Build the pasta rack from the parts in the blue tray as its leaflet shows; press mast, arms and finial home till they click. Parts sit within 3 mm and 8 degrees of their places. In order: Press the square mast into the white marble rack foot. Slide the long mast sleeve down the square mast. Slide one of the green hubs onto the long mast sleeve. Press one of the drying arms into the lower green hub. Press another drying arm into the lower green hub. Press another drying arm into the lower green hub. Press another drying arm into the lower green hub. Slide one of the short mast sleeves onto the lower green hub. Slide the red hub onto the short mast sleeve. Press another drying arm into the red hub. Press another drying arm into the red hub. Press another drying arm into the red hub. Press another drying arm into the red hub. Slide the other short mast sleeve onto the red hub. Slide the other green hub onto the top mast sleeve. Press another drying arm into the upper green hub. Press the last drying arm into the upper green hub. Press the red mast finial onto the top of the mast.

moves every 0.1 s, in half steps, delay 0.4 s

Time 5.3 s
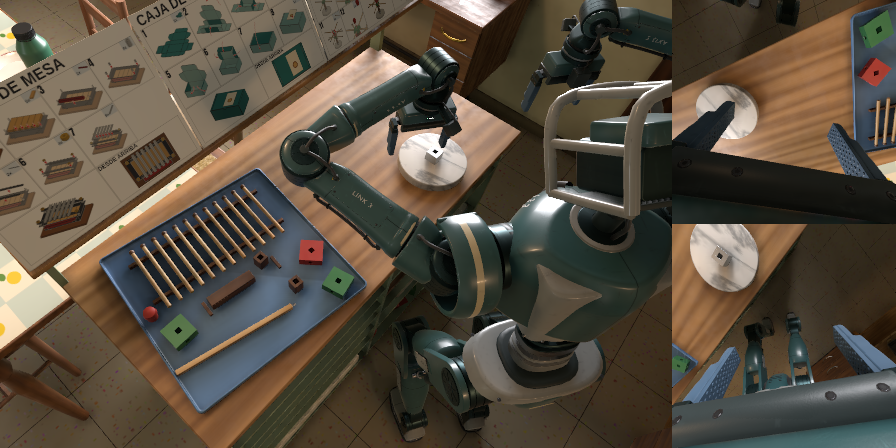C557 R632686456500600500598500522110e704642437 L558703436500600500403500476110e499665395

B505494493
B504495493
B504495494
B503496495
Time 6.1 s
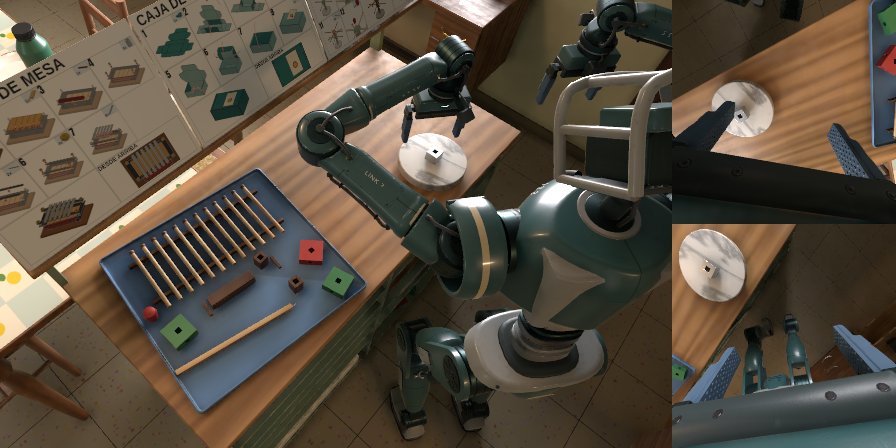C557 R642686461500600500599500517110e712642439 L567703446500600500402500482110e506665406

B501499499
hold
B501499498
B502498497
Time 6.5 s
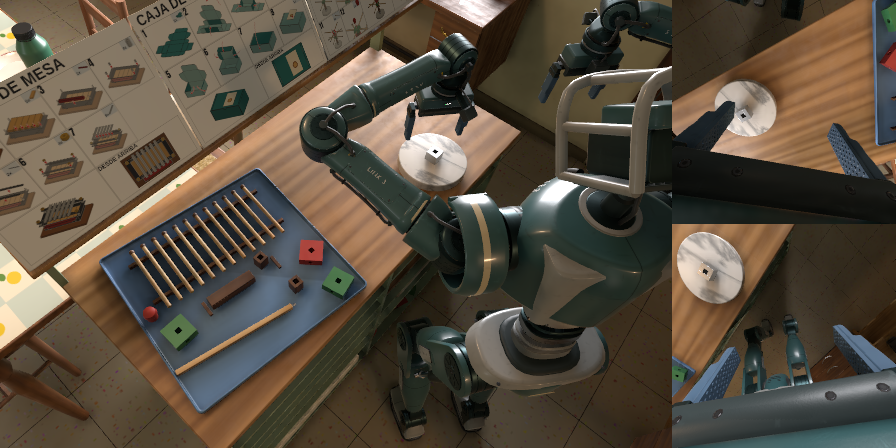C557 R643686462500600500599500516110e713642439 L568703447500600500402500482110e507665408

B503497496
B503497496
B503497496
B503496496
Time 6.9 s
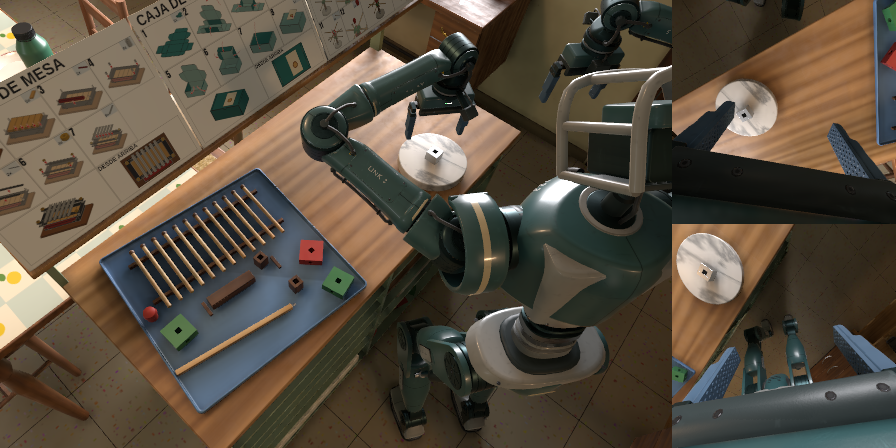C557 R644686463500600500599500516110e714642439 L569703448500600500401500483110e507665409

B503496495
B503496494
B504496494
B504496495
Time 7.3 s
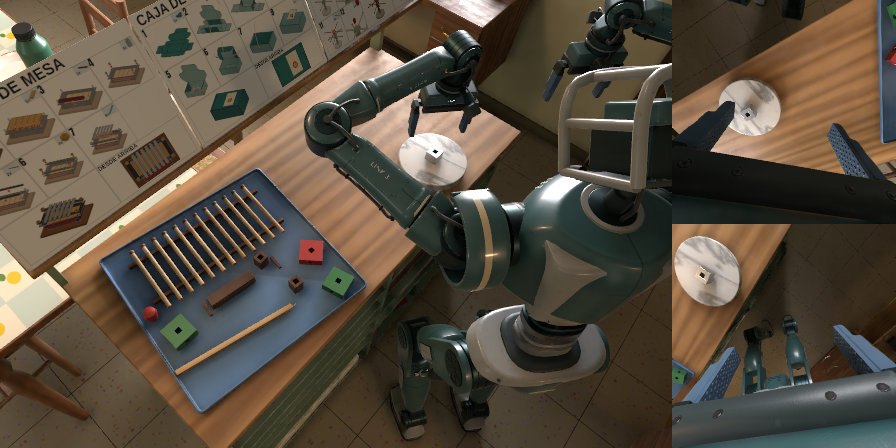C557 R646686464500600500599500514110e716642439 L571703450500600500401500484110e509665412

B503496495
B503496495
B503497496
B503497497
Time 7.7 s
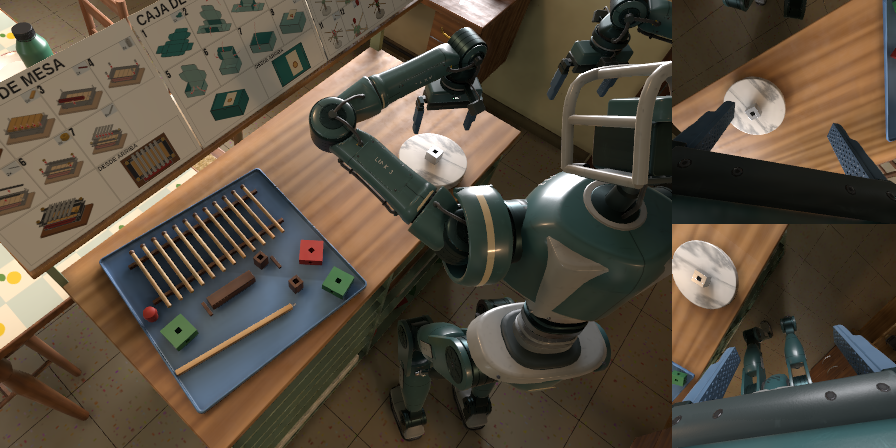C557 R649686465500600500599500513110e719642439 L573703452500600500401500485110e511665415

B502498497
B502498497
hold
hold
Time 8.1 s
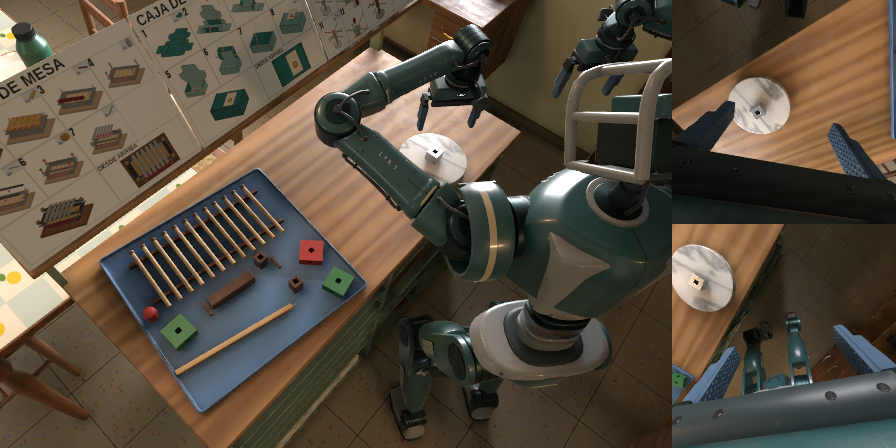C557 R652686466500600500599500511110e721642440 L576703454500600500401500487110e513665418

hold
hold
hold
hold
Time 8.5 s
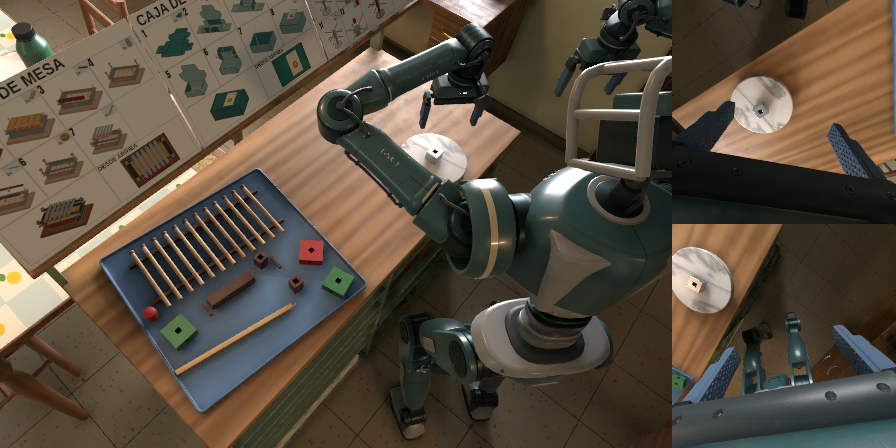C557 R653686467500600500599500511110e722642440 L578703456500600500401500488110e514665420

hold
R495502497497502504500
R485504491495504507500
R473508484489506514500
R460508476484508519500
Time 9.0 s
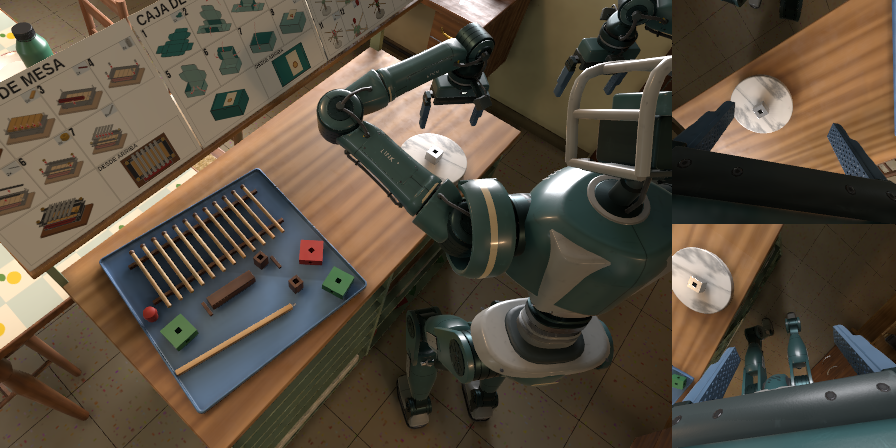C557 R653686467500600500599500511110e722642440 L578703456500600500401500488110e514665420

R451508468476512526500e502514509
R441504460471516531500e502516509
R432498454464520536500e502520511
R422488450456526538500e502526513
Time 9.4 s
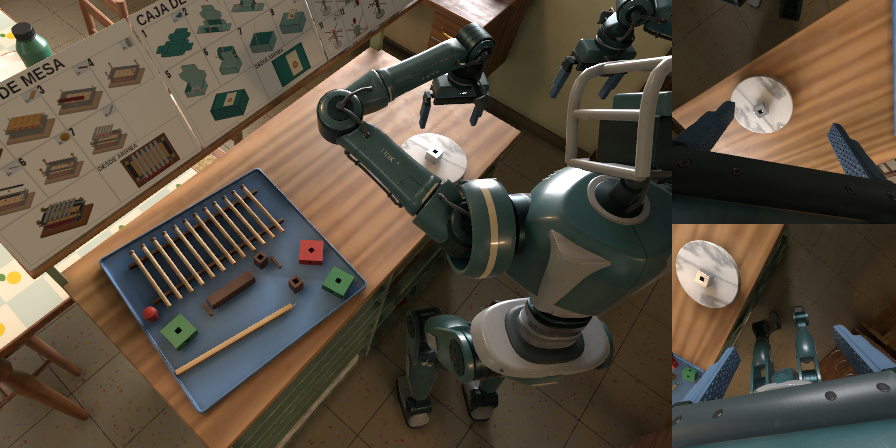C557 R649687465493600494599507507110e722643441 L578703456500600500401500488110e514665420

R418474449447530540500e503530515
R416460451439536541500e503536517
R416444459431540539500e505538515
R418428471421546537500e505542515
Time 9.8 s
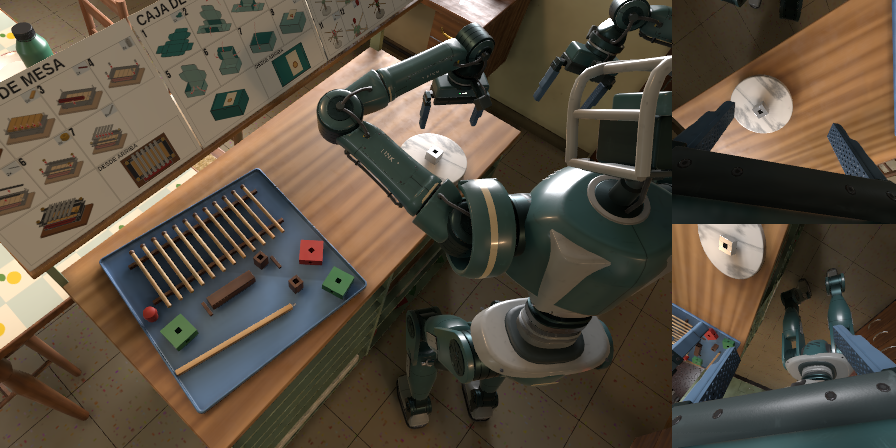C557 R636687456469592475595529491110e722647443 L578703456500600500401500488110e514665420

R422414491411548537500e505544515
R432408513402550533500
R443406540393552528500
R456414567385552522500
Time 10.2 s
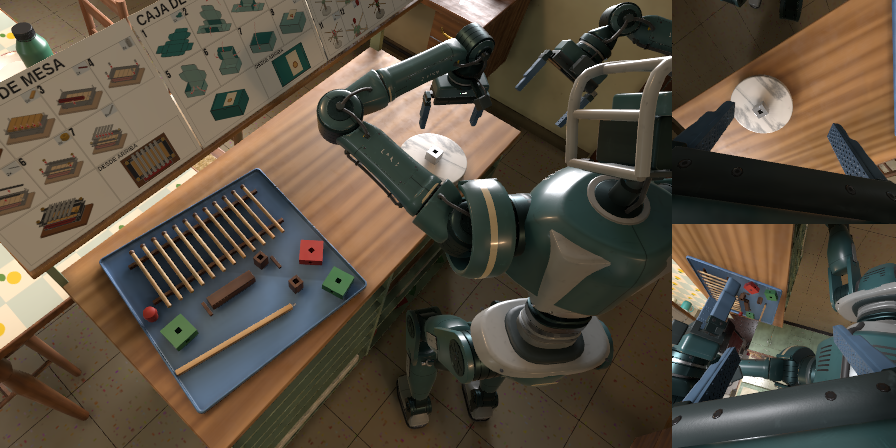C557 R619678447437562453577541451110e723653446 L578703456500600500401500488110e514665420

R469428592378550519500e509552508
R483452617372548517500e505552507
R495478636371546515500e505552505
R507506648369544511500
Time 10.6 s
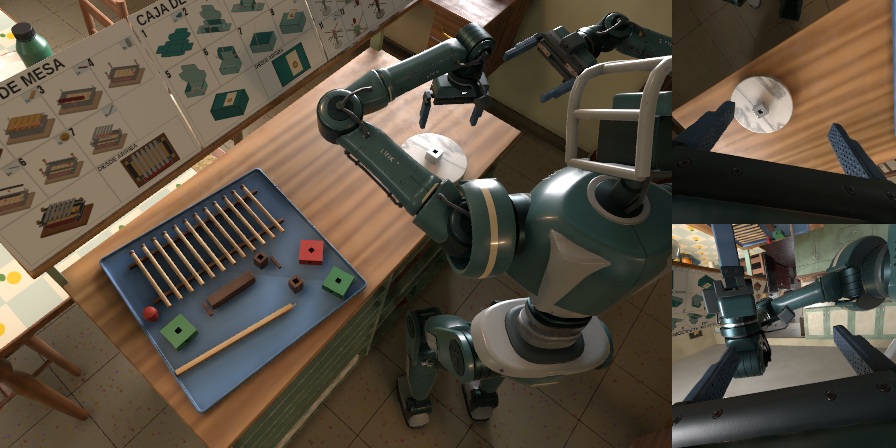C557 R606660451411511455545502411110e724662449 L578703456500600500401500488110e514665420

R519532651376544508500
R528556644383544505500
R534576627392540501500e500550500
R537594603397536496500e502546498
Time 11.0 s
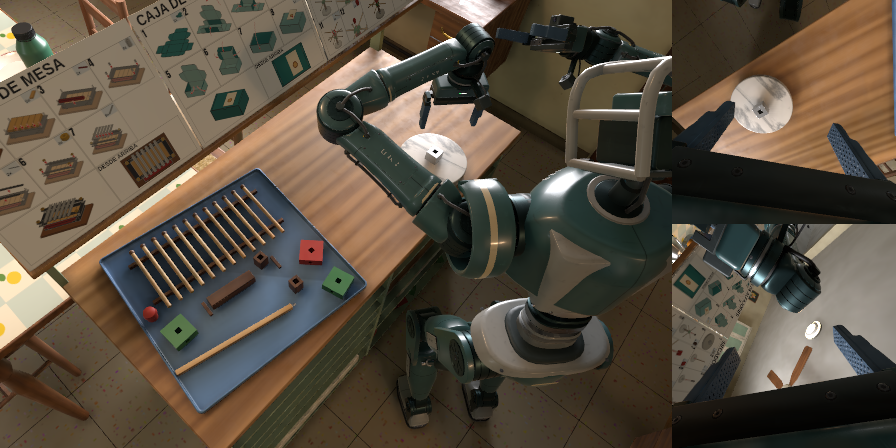C557 R603651475403477495520430432110e725672450 L578703456500600500401500488110e514665420

R537608573402528493500e503544496
R536614546406522491500e498542498
R533612519410514490500e496538497
R528608491414506489500e499536496
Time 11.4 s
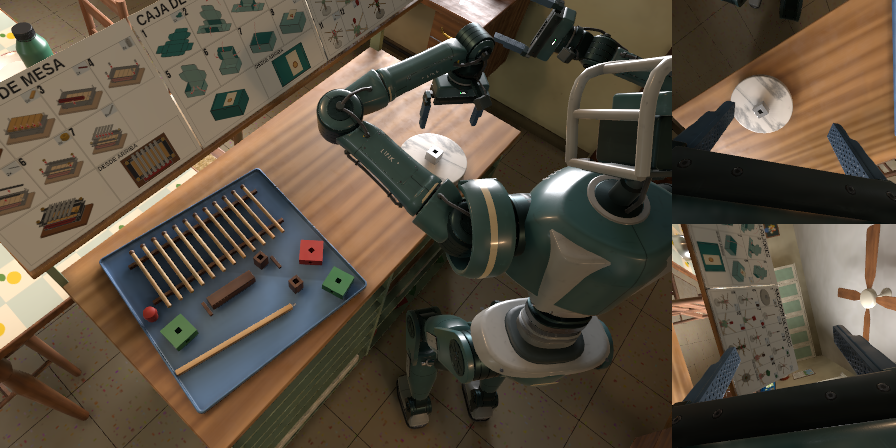C557 R609664503409489540512401501110e726682451 L578703456500600500401500488110e514665420

R524598470421500488500e501532494
R523586456427496489500e501530494
R519568447434492491500e501524494
R518554442443490491500e501522494
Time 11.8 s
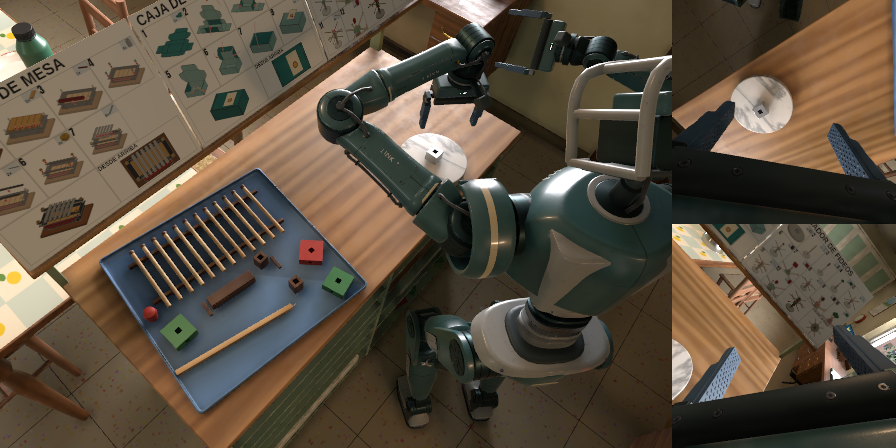C557 R616687511416525547511422562110e726691450 L578703456500600500401500488110e514665420

R518542442449488492500e499520496
R515530446456488495500e499520496
R514522452464488497500e499516496
R512516460470490496500e498510498
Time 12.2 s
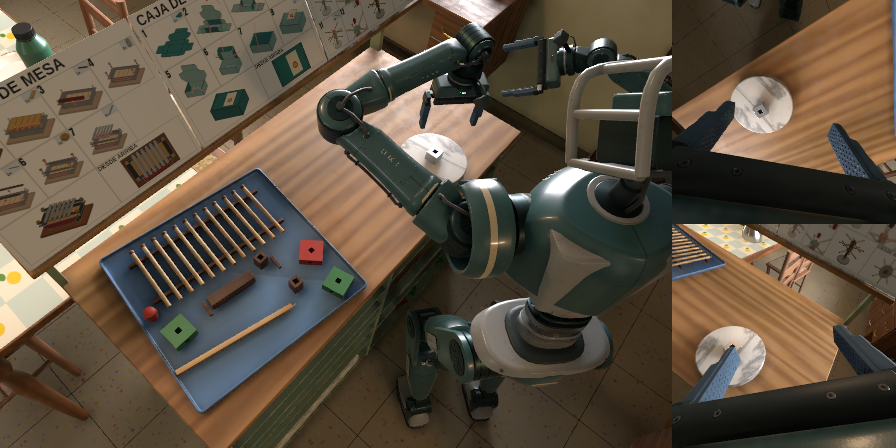C557 R620702503417548528506457590110e726697449 L578703456500600500401500487110e514665420

R510508469478492498500e498508498
R506504479486494497500
hold
R500500498498500500500
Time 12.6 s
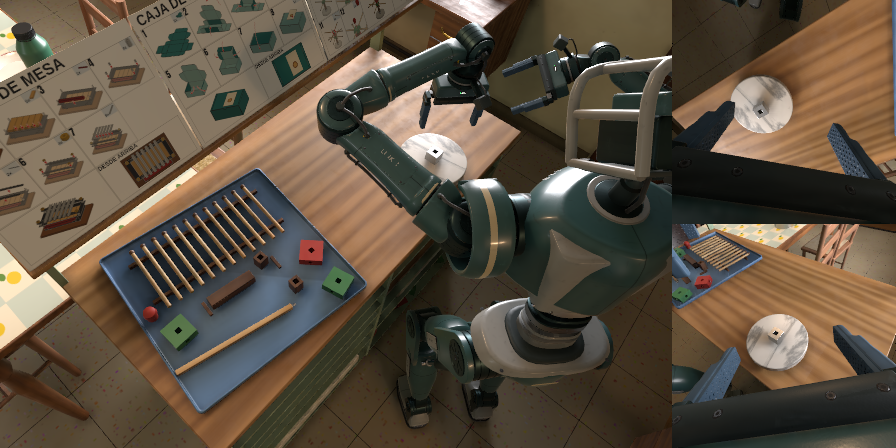C557 R623709491417556504497488599110e726701448 L578703456500600500401500488110e514665420

hold
hold
R500500500
R500506500500500500460 L496502497500498500460
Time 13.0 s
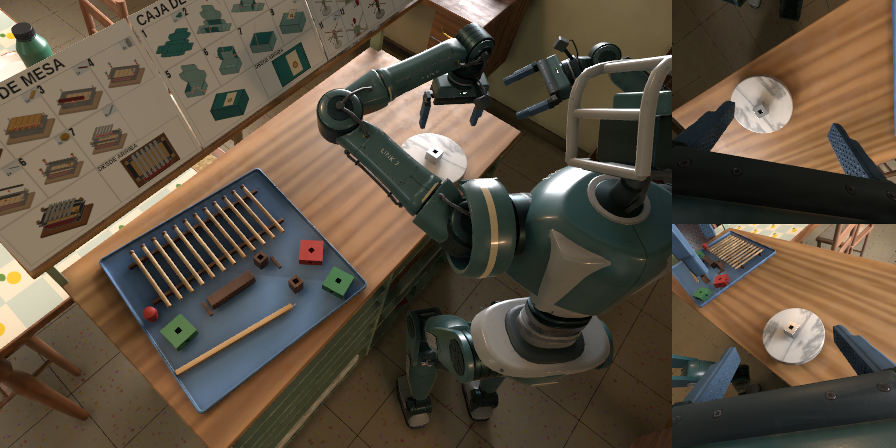C557 R624710487418558494492500600110e726702447 L578703456500600500401500488110e514665420

R500520500500500500460 L486510487496494499460
R500532500500498500460 L471522474492486498460
R500536500 L449536457488478500460
R500532500 L432548442484470499460
R500518500 L418554431482462496460
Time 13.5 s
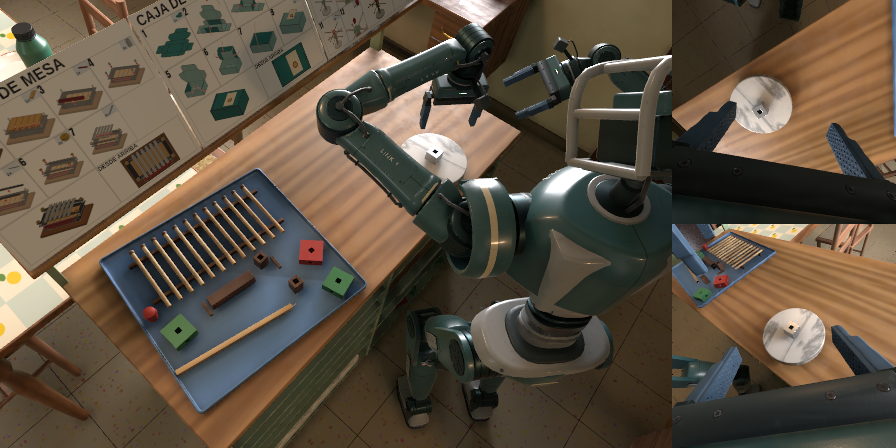C557 R624711487418557494493500600107e726702447 L577703455500600500401500487106e514665420

L413556426481458494460
L411554423483454493464
L411552425485452493500
L409548425487450493500
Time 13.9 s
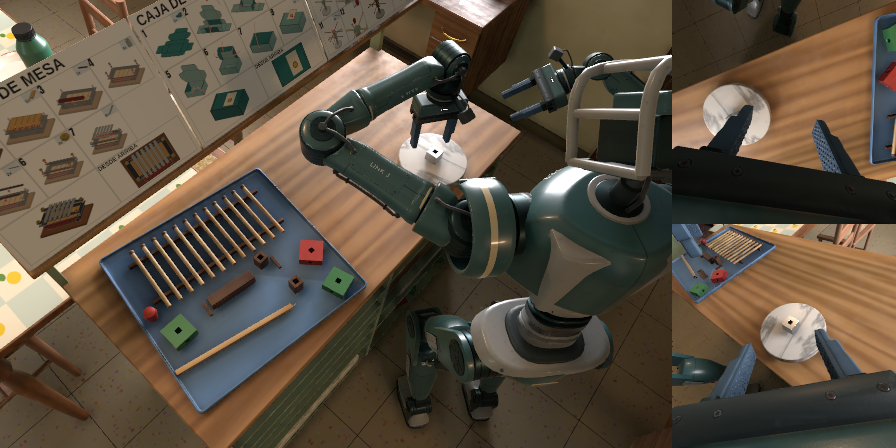C557 R624717487418557493492500600071e726705446 L568710447502600492404500473070e506670411

L409546427487448491500
L407542426489446492500
L404540428491444492500e520516359
Re500504500 L404536430495442493500e531518367
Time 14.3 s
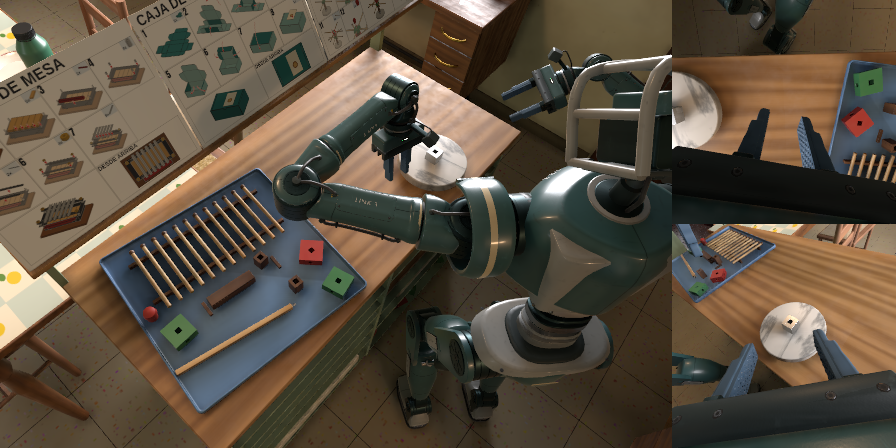C557 R624718487418557493492500600067e726706446 L547722430513598482420499440030e496678385

L404536430495440493500e540516382
L403532432497438493500
L402530431499436496500
L399528433501436496500
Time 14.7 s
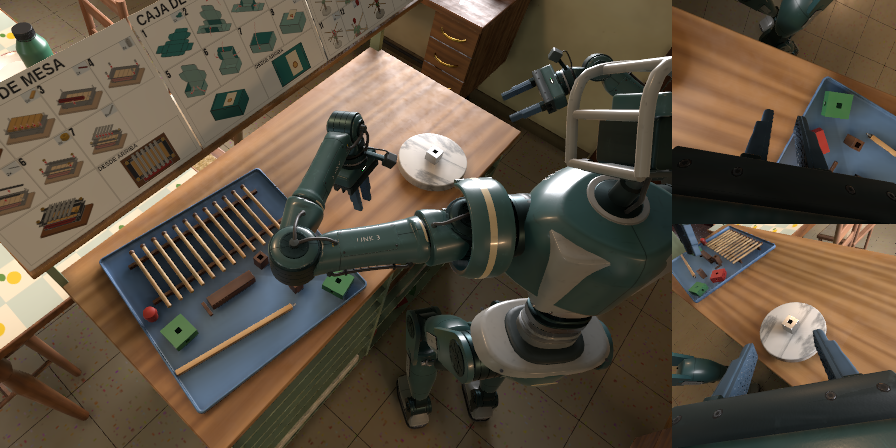C557 R624718487418557493492500600067e726706446 L530730416524595483445499416025e496682354

L397526433501436496500e543510437
L397526433501436496500e536510452
L395526432500436498500e530508463
L396526428499442504500e524506472
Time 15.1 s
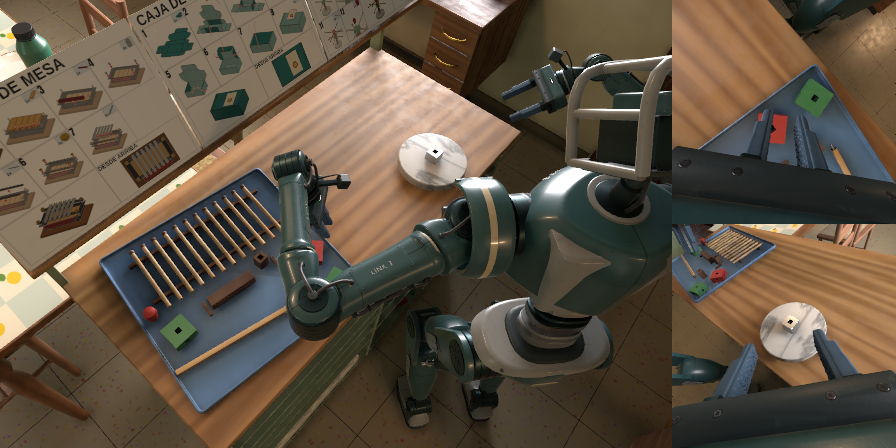C557 R624718487418557493492500600067e726706446 L508738399535593497493499400025e505684331

L399524423496450509500e521504478
L401524415490462518500e516494483
L403524405484474527500e511490488
L406518398476488536500e513484486
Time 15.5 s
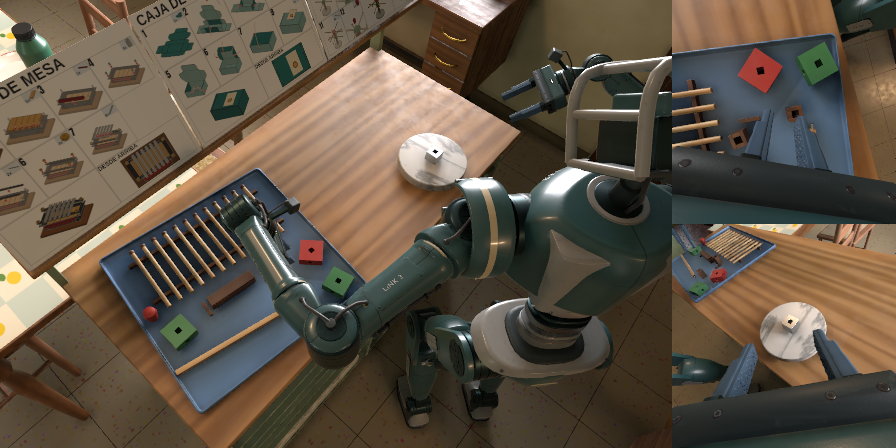C557 R624718487418557493492500600067e726706446 L486743385536592514538499408025e513685321

L409514392471498543500e513476486
L414514389466504546500e516478483
L422514399469508545500e518484483
L438522420474508538500e513492488
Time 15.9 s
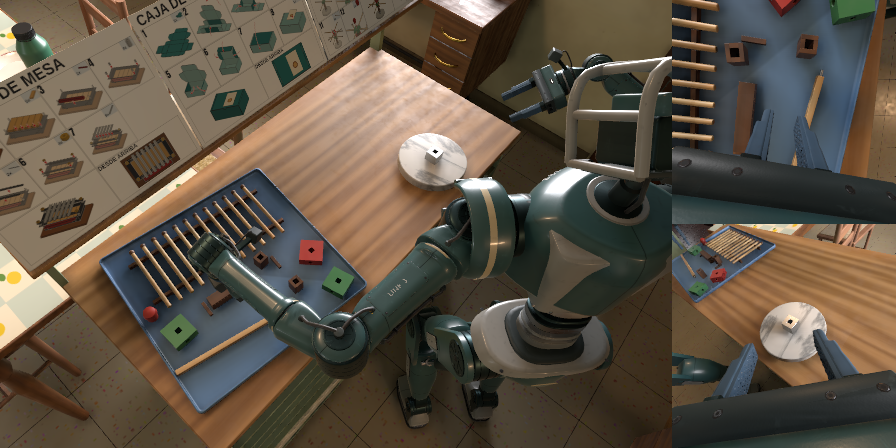C557 R624718487418557493492500600067e726706446 L466748366519597514560500420025e516685317

L456532446480508529500e505502493
L475538473489504516500e498508500
L489532492496502507500e497512504
L496518499
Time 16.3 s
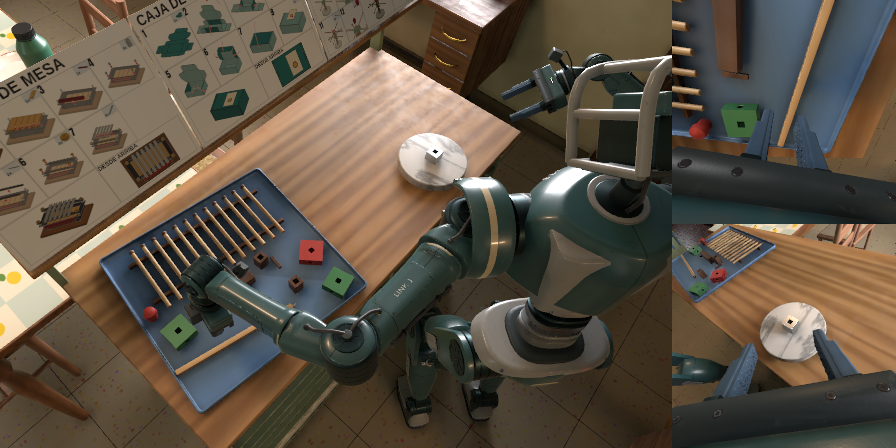C557 R624718487418557493492500600067e726706446 L451751346492600494559500419025e519681314

hold
L500500502
hold
hold
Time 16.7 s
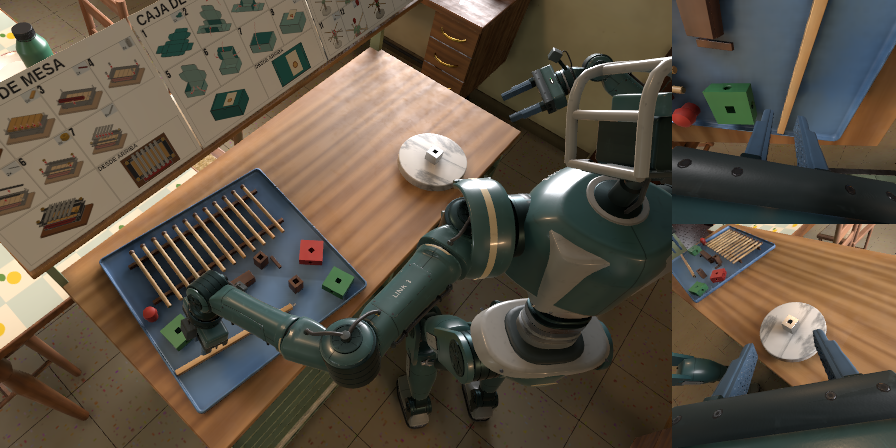C557 R624718487418557493492500600067e726706446 L445758338479597486556500417025e520682313

L502516498
L505530495498500500500
L505542493
L503544495
L503542495e495520505
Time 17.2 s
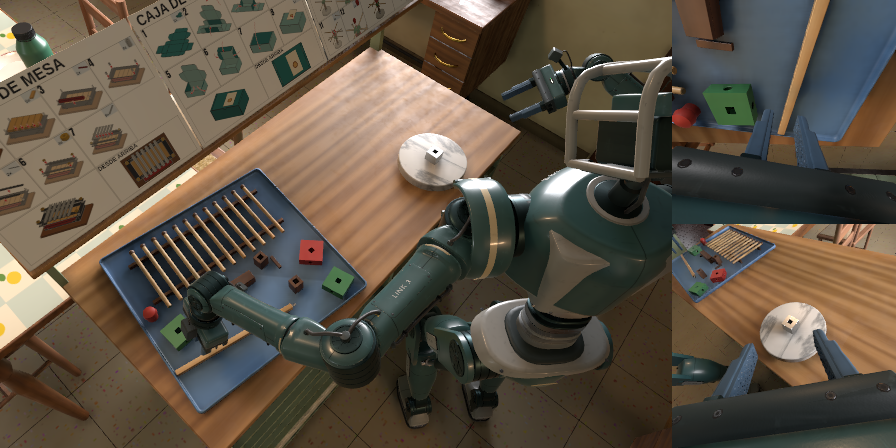C557 R624718487418557493492500600067e726706446 L445758338478597486556500417025e520683313

L500534498e499520504
L500518500
hold
hold
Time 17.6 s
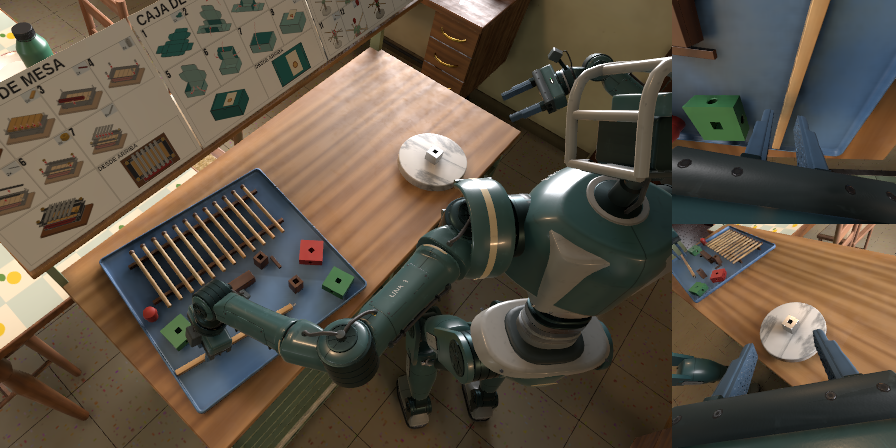C557 R624718487418557493492500600067e726706446 L446767337479597485556499417025e519685314

R500500500 L500500500500500500474
hold
hold
hold
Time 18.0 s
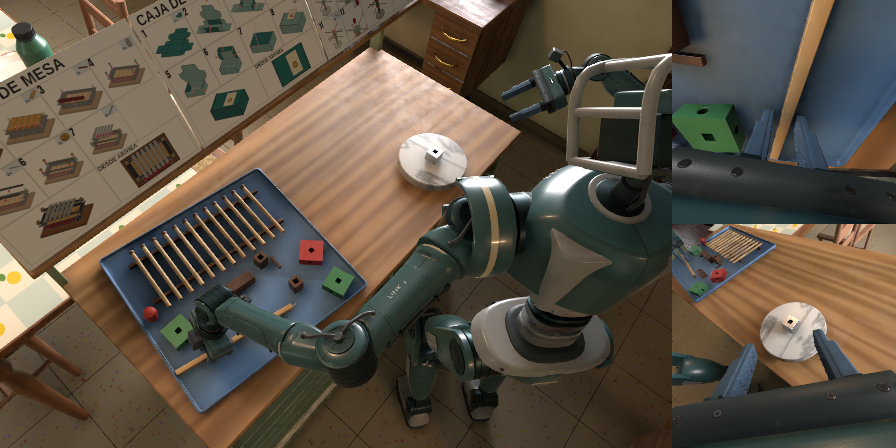C557 R624718487418557493492500600067e726705446 L446770337479597485556500417025e519688315

hold
hold
hold
hold
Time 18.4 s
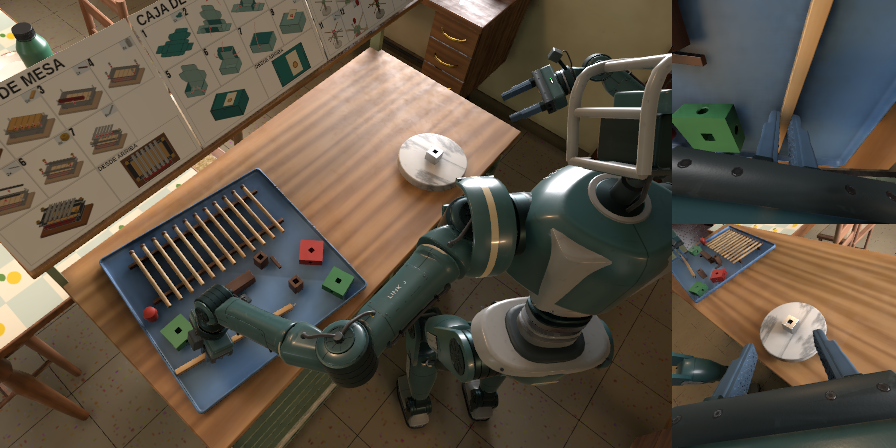C557 R624718487418557493492500600067e726705446 L446771337479597485556500417011e519688315

L500484500
L500464500
L502436500500498500500
L505420505500496498500e511470488
L513420519503490495500
L523434539506480489500
L540458567513464484500
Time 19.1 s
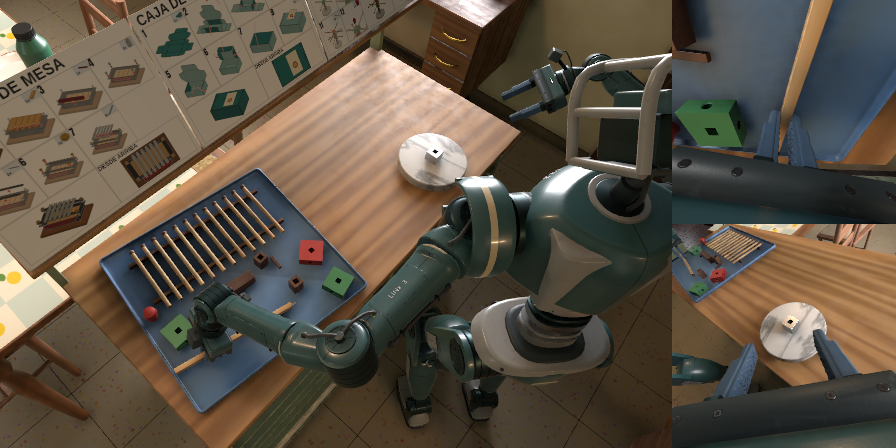C557 R624718487418557493492500600067e726705446 L446767337479597485556500417011e519686314

L555480593518452479500e480502518
L562492608522444480500e480514518
L564494617526440481500e485520513
L568494620528442481500e490524510
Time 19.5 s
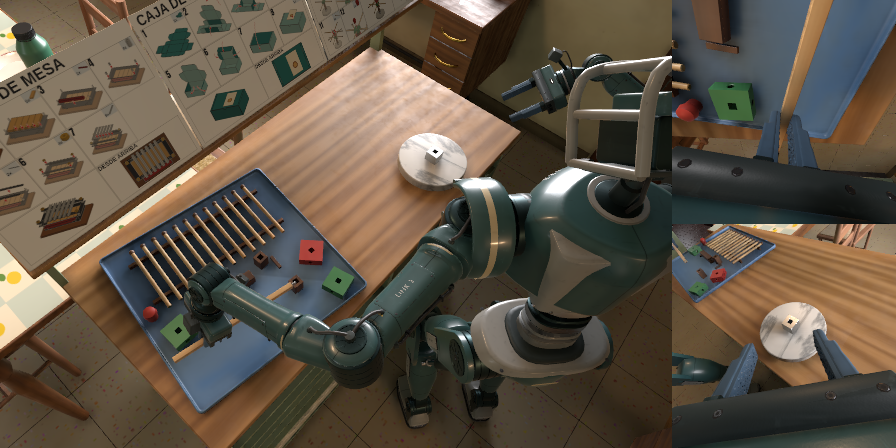C557 R624718487418557493492500600067e726706446 L449751341483598486562500422011e520680313

L570492618530448484500e497526504
L573488616531458488500e505526497
L578486611530468492500e507520493
L585484607530480494500e507522495
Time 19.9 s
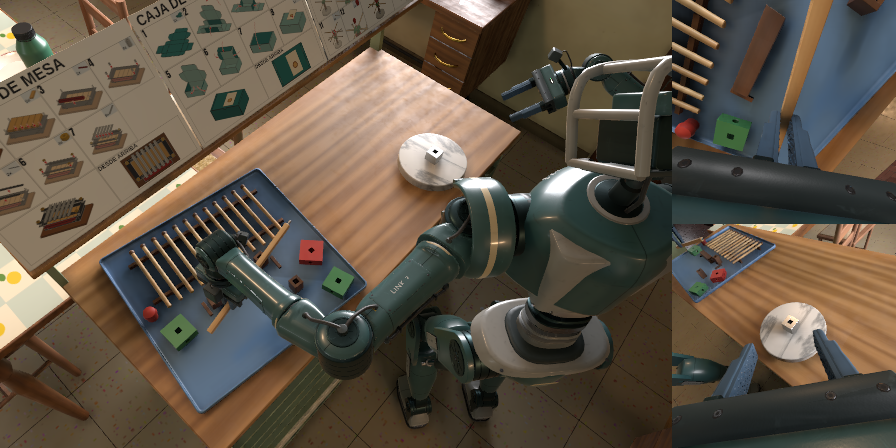C557 R624718487418557493492500600067e726706446 L460749362499600498587500451011e517681316

L588482599528494493500e505520497
L593478594526506493500e500518502
L600478589524518494500e492516511
L606474584522530494500e484516519
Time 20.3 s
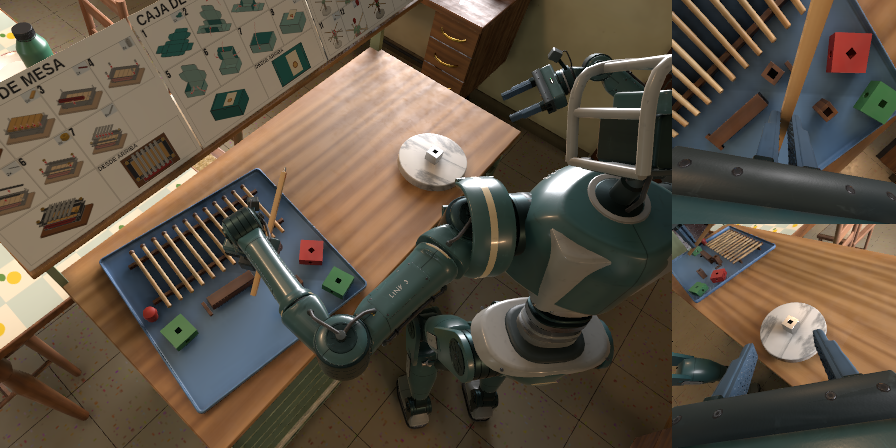C557 R624718487418557493492500600067e726706446 L475746386506598520598498480011e517686316

L609472577520536494500e479512524
L611472575520540492500e473512531
L612472573520542492500e466508546
L610472573518542491500e458504559
